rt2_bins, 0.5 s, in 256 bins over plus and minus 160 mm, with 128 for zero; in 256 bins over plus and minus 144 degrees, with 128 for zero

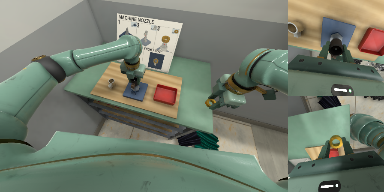R 347 -269 166, 1 0 -100, -99 12 -1, 38. L 462 96 114, 1 1 -100, -18 -98 -1, 38. Base. Camera 135 7 546, 48 5 -87, 11 -99 0

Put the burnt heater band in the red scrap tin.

0 128 129 128 128 128 128 188 127 84 162 128 128 128 187 128 128 128
